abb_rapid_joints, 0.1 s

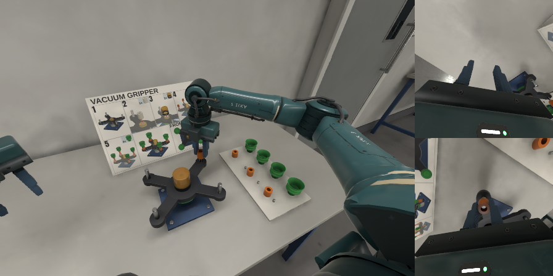R joints 82 40 -78 94 -95 97 104, 493 -189 129, -1 0 -100, -78 -63 1, 23. L joints 100 53 -88 106 -82 98 -96, 440 233 203, 0 0 -100, 50 -87 0, 44. Torso joints 358. Base. Camera 108 -36 500, 73 -33 -60, -42 -91 0
T_ROB_R: MoveAbsJ [81.8,40.1,-78.0,93.7,-95.5,97.4,103.6], vmax, fine, tool0;
T_ROB_R: g_MoveTo 23.3;
T_ROB_L: MoveAbsJ [99.6,52.5,-87.8,106.4,-81.6,97.8,-95.6], vmax, fine, tool0;
T_ROB_L: g_MoveTo 44.3;
Set_torso [358.0];
Set_base [0.0,0.0,0.0];

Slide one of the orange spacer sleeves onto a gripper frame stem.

T_ROB_R: MoveAbsJ [80.4,40.2,-78.6,93.7,-96.6,95.8,103.5], vmax, fine, tool0;
T_ROB_R: g_MoveTo 15.5;
Set_base [0.0,0.1,0.0];
